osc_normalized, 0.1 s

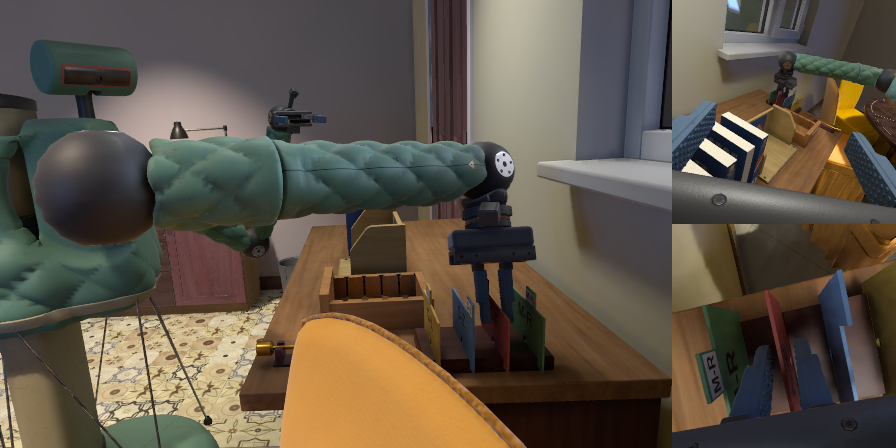R 685 -759 67, -12 -33 -94, -94 33 0, 19. L 621 58 369, 16 -99 -7, -99 -16 3, 110. Base. Camera 312 -1263 337, 27 94 -21, 95 -29 -7

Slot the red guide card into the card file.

[0.000, 0.000, 0.000, 0.000, 0.000, 0.000, 0.99, 0.000, 0.000, 0.000, 0.000, 0.000, 0.000, -1.00, 0.000, 0.000, 0.000]
